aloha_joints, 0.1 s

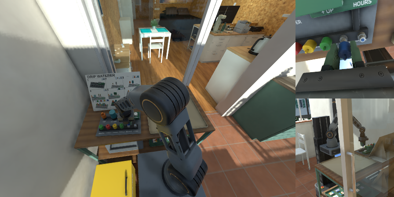R joints -38 23 116 0 41 42, 377 249 87, 1 0 -100, -6 -100 0, 27. Torso joints 486. Base. Head -7 47. Camera 19 157 693, 68 -8 -73, -12 -99 0
[-0.666, 0.394, 2.030, -0.004, 0.713, 0.726, 0.28, 0.486, 0.000, 0.000, 0.000, -0.123, 0.819]

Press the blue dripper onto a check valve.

[-0.672, 0.411, 2.028, 0.000, 0.695, 0.728, 0.00, 0.486, 0.000, 0.000, 0.000, -0.123, 0.819]
